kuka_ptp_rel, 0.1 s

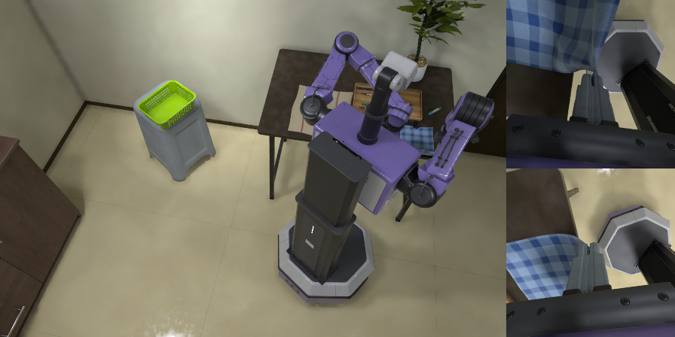R joints 157 -6 12 122 10 -40 -101, 418 -162 834, 0 0 -100, -82 -57 -1, 2. L joints 114 22 71 129 78 82 22, 297 14 834, 0 0 -100, -82 -57 0, 2. Torso joints 635. Base. Camera -754 -348 2186, 35 42 -84, 73 -69 -4

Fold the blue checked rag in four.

R: PTP_REL {A1 -1.68, A2 -1.32, A3 0.46, A4 -4.63, A5 1.27, A6 -4.64, A7 2.65}
R: GRIP(0.0)
L: PTP_REL {A1 0.16, A2 2.77, A3 -0.26, A4 -1.60, A5 1.85, A6 0.76, A7 -5.13}
L: GRIP(0.2)
